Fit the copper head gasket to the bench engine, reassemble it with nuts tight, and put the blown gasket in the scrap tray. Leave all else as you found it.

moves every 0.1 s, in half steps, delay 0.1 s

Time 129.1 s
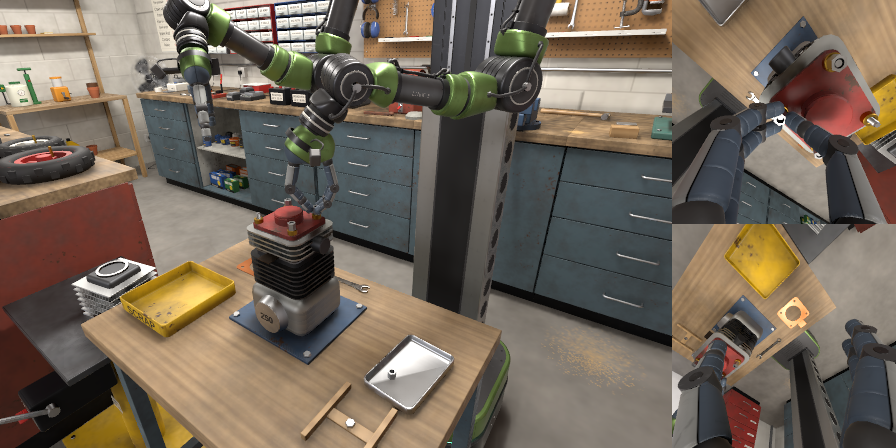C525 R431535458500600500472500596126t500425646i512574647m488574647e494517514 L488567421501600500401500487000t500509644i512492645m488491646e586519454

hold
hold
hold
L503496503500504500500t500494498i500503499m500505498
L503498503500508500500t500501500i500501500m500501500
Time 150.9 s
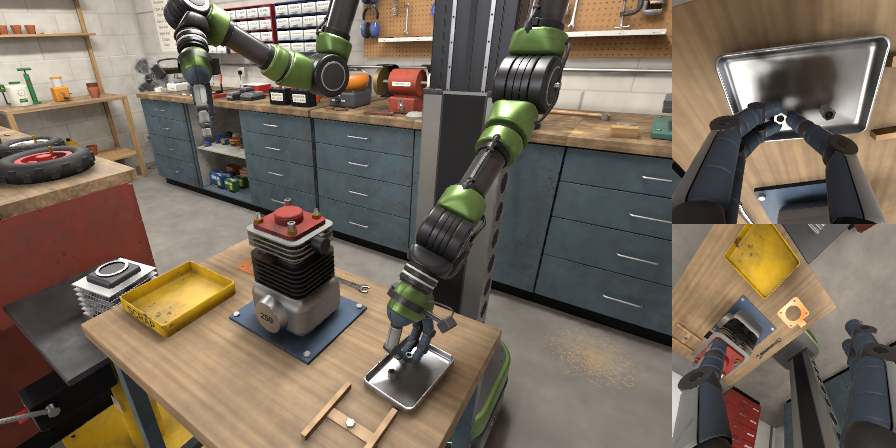C525 R431535458500600500472500596126t500425646i512574647m488574647e494517514 L529626382500600500419500442004t500511646i512489647m488491647e591519443

Lt500508500i500491500m500491500
hold
Li500497501
Li500500501m500498500
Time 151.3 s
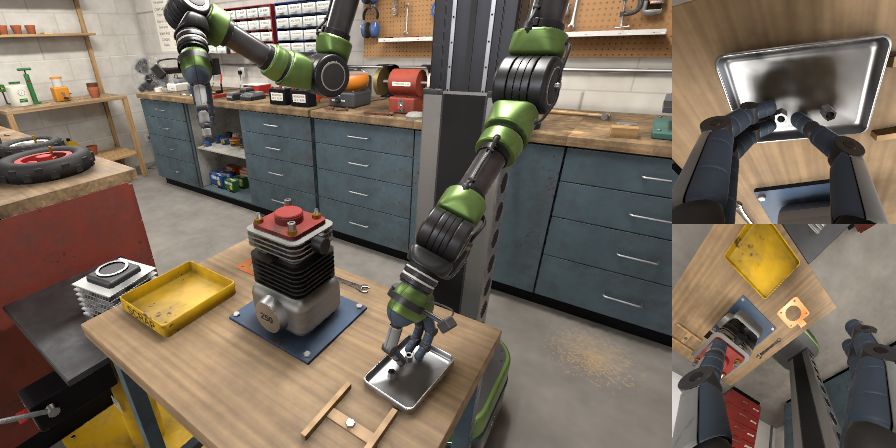C525 R431535458500600500472500596126t500425646i512574647m488574647e494517514 L529626382500600500419500442018t500518646i512482646m488483647e591519443

hold
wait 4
L503490501
L503474501
L503462501
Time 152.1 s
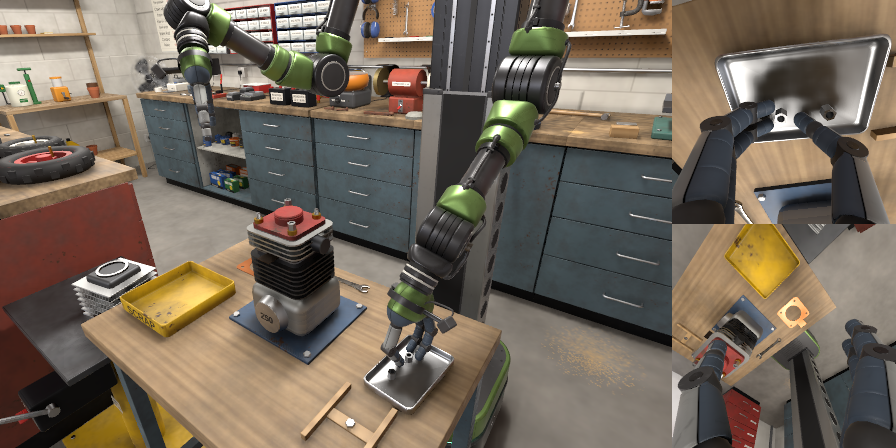C525 R431535458500600500472500596126t500425646i512574647m488574647e494517514 L529626382500600500419500442021t500520646i512482647m488482647e591519443

L503456501
L503462501
L501476502
hold
